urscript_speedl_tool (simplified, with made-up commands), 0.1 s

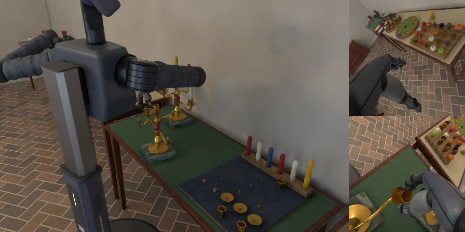R -171 675 1438, 20 96 -17, -72 27 64, 34, tips 15 22 125, 24 71 126, 6 71 125, -10 39 63, -21 39 57. L -642 465 1567, 0 100 0, 19 0 -98, 96, tips 15 12 123, 21 -106 124, 4 -106 125, -13 -107 122, -28 -104 102. Camera 889, -1 45 89, 100 3 0

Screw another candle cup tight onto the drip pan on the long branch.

right: speedl(in_tool([0.000, 0.004, 0.001, 0.01, -0.48, -1.92]), a=5)
right: rq_move(167)
right: set_thumb([0.000, 0.000, 0.000])
right: set_index([0.000, 0.000, 0.000])
right: set_middle([0.000, 0.000, 0.000])
right: set_ring([0.000, 0.000, 0.000])
right: set_little([0.000, 0.000, 0.000])
left: speedl(in_tool([0.000, 0.000, 0.000, 0.00, 0.00, 0.00]), a=5)
left: rq_move(0)
left: set_thumb([0.000, 0.000, 0.000])
left: set_index([0.000, 0.000, 0.000])
left: set_middle([0.000, 0.000, 0.000])
left: set_ring([0.000, 0.000, 0.000])
left: set_little([0.000, 0.000, 0.000])
